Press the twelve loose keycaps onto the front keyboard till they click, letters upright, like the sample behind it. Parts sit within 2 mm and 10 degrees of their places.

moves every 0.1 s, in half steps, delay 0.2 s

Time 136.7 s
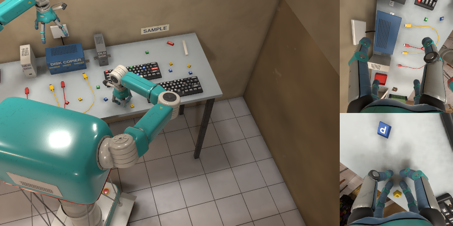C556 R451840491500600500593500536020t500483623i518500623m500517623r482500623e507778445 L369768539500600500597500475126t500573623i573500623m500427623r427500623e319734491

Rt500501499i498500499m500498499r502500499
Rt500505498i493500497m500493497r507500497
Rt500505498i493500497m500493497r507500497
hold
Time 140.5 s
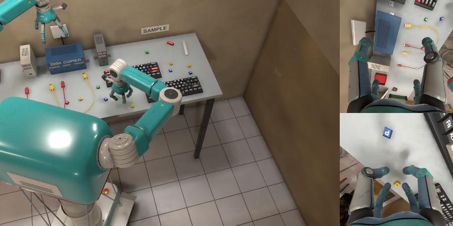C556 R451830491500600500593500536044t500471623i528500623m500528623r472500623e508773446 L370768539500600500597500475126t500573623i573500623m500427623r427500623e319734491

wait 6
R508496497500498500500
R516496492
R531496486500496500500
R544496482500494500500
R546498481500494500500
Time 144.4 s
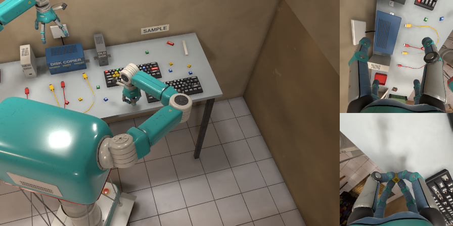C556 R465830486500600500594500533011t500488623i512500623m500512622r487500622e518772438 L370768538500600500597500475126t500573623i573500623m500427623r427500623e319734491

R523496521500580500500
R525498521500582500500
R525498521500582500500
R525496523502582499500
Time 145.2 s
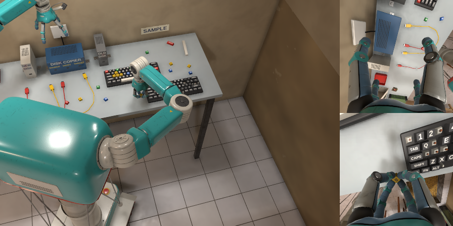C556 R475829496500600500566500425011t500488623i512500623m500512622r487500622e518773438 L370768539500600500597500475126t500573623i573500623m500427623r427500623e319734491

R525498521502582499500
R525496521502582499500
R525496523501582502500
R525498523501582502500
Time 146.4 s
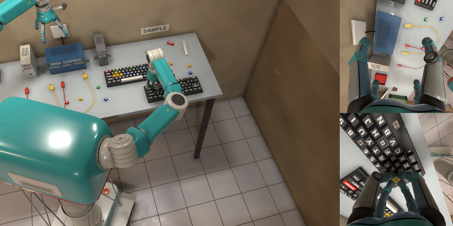C556 R492830511500600500411500455011t500488623i512500623m500512622r487500622e513775442 L370768539500600500597500475126t500573623i573500623m500427623r427500623e319734491

R503500501500512500500
R500502500
R499506498
R499504498
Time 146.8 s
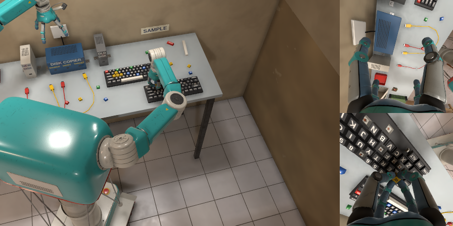C556 R494830513500600500404500472011t500488623i512500623m500512622r487500622e512775443 L370768538500600500597500475126t500573623i573500623m500427623r427500623e319734491

hold
R499498498
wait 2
R500500500500502500500
R501502502
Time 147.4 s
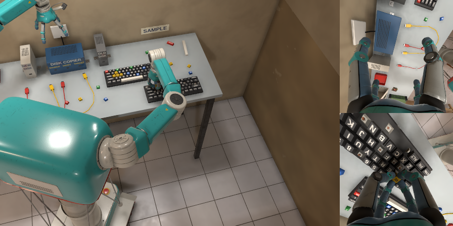C556 R494831513500600500404500472011t500488623i512500623m500512622r487500622e512775443 L370768539500600500597500475126t500573623i573500623m500427623r427500623e319734491

R501504502
R500506500
hold
hold
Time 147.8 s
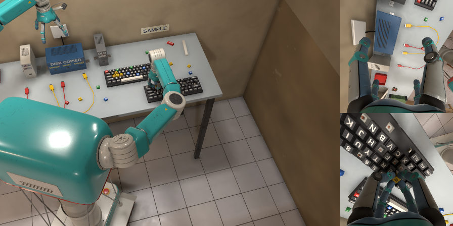C556 R494833513500600500404500473011t500488623i512500623m500512622r487500622e511776443 L370768539500600500597500475126t500573623i573500623m500427623r427500623e319734491

hold
Rt500502499i497500499m500497499r502500499
Rt500499500i499500500m500499500r501500500
Rt500498500i501500500m500501500r498500500
Rt500498500i502500500m500503500r497500500
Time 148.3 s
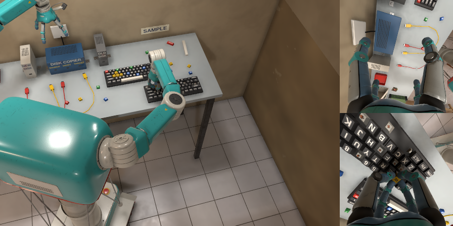C556 R494833513500600500404500473011t500488623i512500623m500512623r487500622e511776443 L370768539500600500597500475126t500573623i573500623m500427623r427500623e319734491

hold
Rt500499500
Rt500499500i502500500
Rt500499500i502500500m500501500
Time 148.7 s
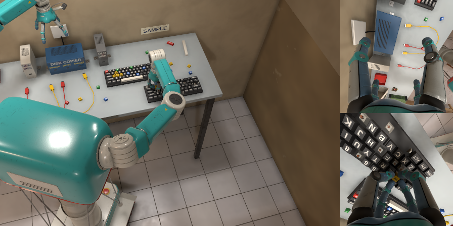C556 R494833513500600500404500473016t500485623i514500623m500515623r485500622e511776443 L370768539500600500597500475126t500573623i573500623m500427623r427500623e319734491

hold
hold
R499500498500514500500t500503500i496500500m500497500r503500500
R499502498500526500500t500504500i495500500m500496500
R499502498500520500500i495500500r504500501
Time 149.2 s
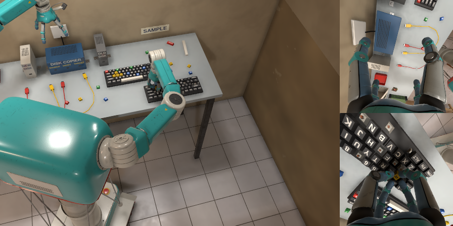C556 R494833513500600500403500474018t500484623i516500623m500516623r484500622e511776443 L370768539500600500597500475126t500573623i573500623m500427623r427500623e319734491

Rt500504501i495500500m500496501r504500501
Rt500504501i495500500m500496501r504500501
R499502496500498500500t500504500i495500500m500495500r505500500
R499502496500486500500t500506500i494500500m500494500r505500500
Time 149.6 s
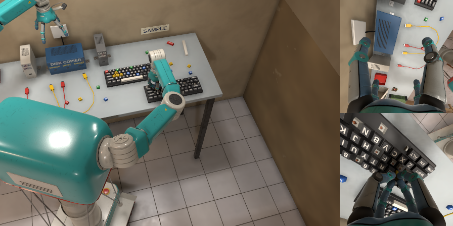C556 R494833513500600500401500485009t500489623i511500623m500511623r488500623e511776443 L370768538500600500597500475126t500573623i573500623m500427623r427500623e319734491

R499502498500474500500t500506500i494500500m500494500r506500500
R500502500500480500500i494500499m500494499r506500499
Rt500505497i492500496m500493496r507500497
Rt500508496i488500494m500489495r511500495
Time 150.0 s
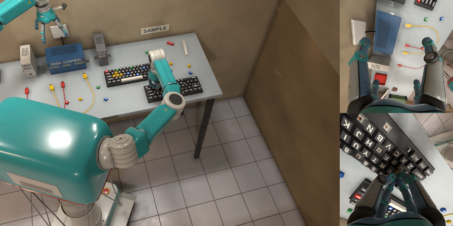C556 R494833513500600500403500474001t500493625i508500625m500508625r491500625e511776443 L370768538500600500597500475126t500573623i573500623m500427623r427500623e319734491

Rt500508495i487500494m500489494r511500494
Rt500508496
hold
Rt500510495i485500492m500486493r513500493
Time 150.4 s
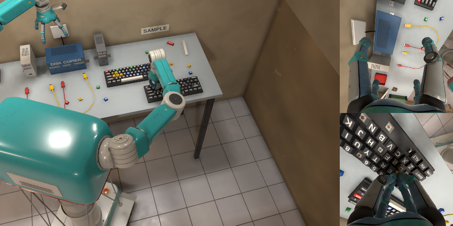C556 R494833513500600500404500473000t500494624i507500625m500507625r493500625e511776443 L370768538500600500597500475126t500573623i573500623m500427623r427500623e319734491

R499500498t500517490i475500484m500477485r523500485
R499496498t500524483i466500473m500468474r532500474
R499498498t500525481i464500470m500466471r533500472
R500502500
R500508500t500523483i465500471r532500473
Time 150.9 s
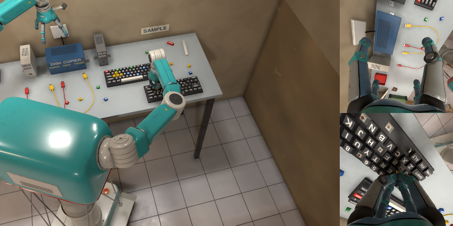C556 R494833513500600500404500473000t500495624i506500625m500505624r494500624e511776443 L370768538500600500597500475126t500573623i573500623m500427623r427500623e319734491

R500514500m500468473
R500520500
R500526500
R500528500
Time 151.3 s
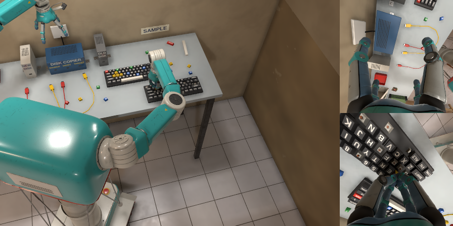C556 R494833513500600500404500473000t500496623i506500625m500505624r494500624e511776443 L369767538500600500597500475126t500573623i573500623m500427623r427500623e319734491

R501530502
hold
hold
R501516502t500519486i469500475m500472477r528500477
R499500503500498500500t500505493i486500488m500488489r512500489
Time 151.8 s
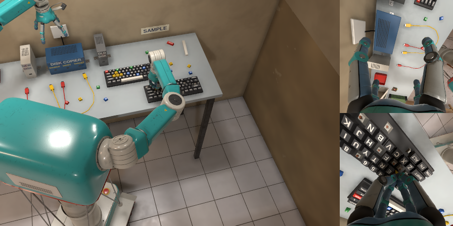C556 R494833513500600500404500473000t500496623i506500625m500505624r494500624e511776443 L369767538500600500597500475126t500573623i573500623m500427623r427500623e319734491

R494486502500494500500t500489499i507500497m500509498r492500498
R487474500500484500500t500483500i515500499m500516500r485500500
R470474498500464500500i514500500m500515501
R452488498502446499500t500491501i511500501
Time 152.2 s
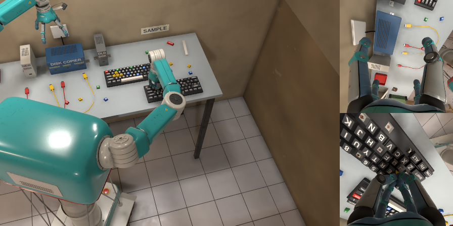C556 R493832513500600500404500471000t500493622i507500623m500506622r492500622e511776443 L370768539500600500597500475126t500573623i573500623m500427623r427500623e319734491

R440496499502432499500
R434496499500424500500e473506514
R431496498500422500500
R433498497500422500500
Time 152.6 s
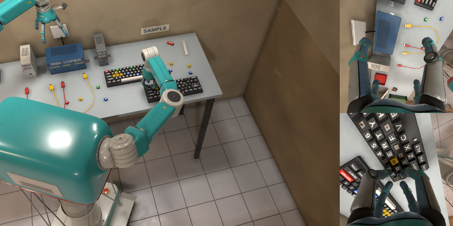C556 R484830513500600500421500438029t500478623i521500623m500521623r479500623e509774445 L370768539500600500597500475126t500573623i573500623m500427623r427500623e319734491

R435498496500422500500
R433498497500422500500
R434496499500422500500
R435496498500422500500
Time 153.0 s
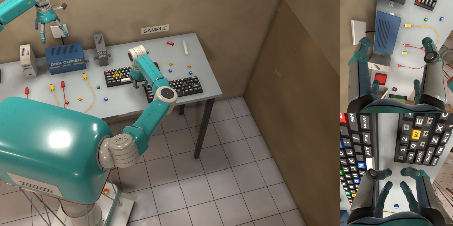C556 R470830513500600500469500405030t500478623i522500623m500521623r479500623e502774449 L370768539500600500597500475126t500573623i573500623m500427623r427500623e319734491

R435498496500422500500
R433498497500422500500
R434498499500422500500
R434496499502422499500
